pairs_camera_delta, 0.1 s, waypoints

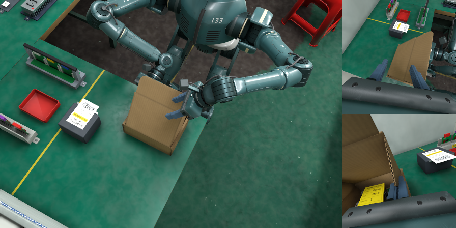R -132 -35 1190, -50 85 -16, -86 -46 22, 2. L 7 -20 998, -68 23 70, 31 -78 55, 60. Base. Camera 1173, 7 -43 -90

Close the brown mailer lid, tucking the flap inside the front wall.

R: position x=+0 y=+0 z=+2 rotation rx=+0.3 ry=+0.6 rz=-0.3 grip=-2 | L: position x=-23 y=-21 z=+9 rotation rx=-0.9 ry=+4.1 rz=+6.0 | base forward=+0 left=+0 turn_left=+0.0
